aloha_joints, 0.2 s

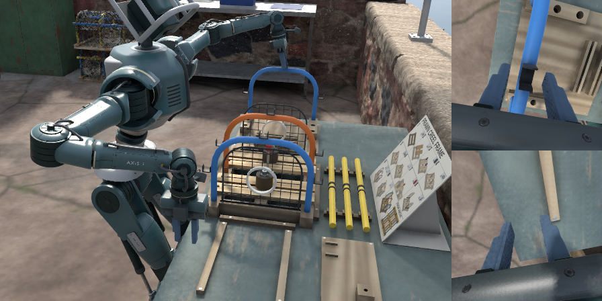R joints 91 108 -103 125 82 -79 -71, 264 -462 121, 2 0 -100, 100 -4 2, 34. L joints 126 77 -119 55 99 -87 -26, 441 664 285, 26 -1 -97, -3 -100 0, 42. Torso joints 401. Base. Camera 512 -1406 826, -14 89 -43, 99 17 2
[2.203, 1.340, -2.070, 0.952, 1.722, -1.512, -0.445, 0.38, 1.596, 1.888, -1.805, 2.173, 1.437, -1.387, -1.233, 0.31, 0.401, 0.000, 0.000, 0.000]

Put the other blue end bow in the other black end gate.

[2.169, 1.357, -2.069, 0.972, 1.730, -1.475, -0.442, 0.38, 1.596, 1.888, -1.805, 2.173, 1.437, -1.387, -1.233, 0.31, 0.401, 0.000, 0.000, 0.000]
